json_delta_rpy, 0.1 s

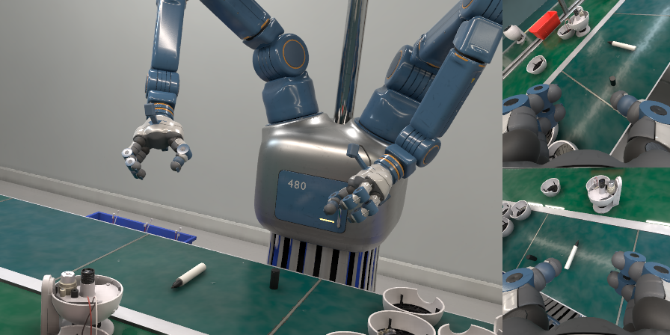R 481 -250 968, 62 38 -68, 31 -92 -23, 59, tips 0 -42 113, 15 39 113, -15 39 113. L 414 137 941, 68 -48 -56, -70 -66 -29, 57, tips 0 41 112, 15 -39 112, -15 -39 112. Camera 1521 415 1281, -89 -39 -24, -41 91 9

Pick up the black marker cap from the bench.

{"right": {"position": {"x": 2.5, "y": 12.5, "z": -9.5}, "rotation": {"roll": -2.1, "pitch": 3.6, "yaw": -1.4}, "grip": 0.34, "thumb": {"thumb_x": 0.0, "thumb_y": 2.9, "thumb_z": 0.5}, "index": {"index_x": 0.0, "index_y": -3.1, "index_z": 0.3}, "middle": {"middle_x": 0.0, "middle_y": -3.1, "middle_z": 0.3}}, "left": {"position": {"x": 0.3, "y": -9.8, "z": -5.5}, "rotation": {"roll": 2.3, "pitch": 2.4, "yaw": 0.4}, "grip": 0.46, "thumb": {"thumb_x": 0.0, "thumb_y": 2.4, "thumb_z": 1.1}, "index": {"index_x": 0.0, "index_y": -1.5, "index_z": 0.5}, "middle": {"middle_x": 0.0, "middle_y": -1.5, "middle_z": 0.5}}}
